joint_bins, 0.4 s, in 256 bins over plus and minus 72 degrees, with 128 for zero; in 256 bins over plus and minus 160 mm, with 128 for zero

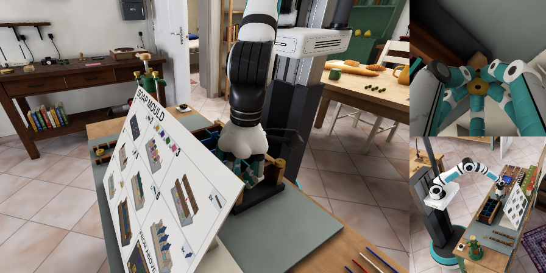R joints -40 59 79 0 42 52, 536 403 111, 0 0 -100, 98 -20 0, 20, tips 0 -17 146, 17 -6 146, 10 16 147, -11 14 147, -18 -6 147. Torso joints 781. Base. Camera 782 674 441, -43 -74 -52, -86 50 0

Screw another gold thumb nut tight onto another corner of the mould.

128 128 128 128 128 207 8 128 128 128 128 128 128 128 128 128 128 128 128 128 128 128 128 128 128 128
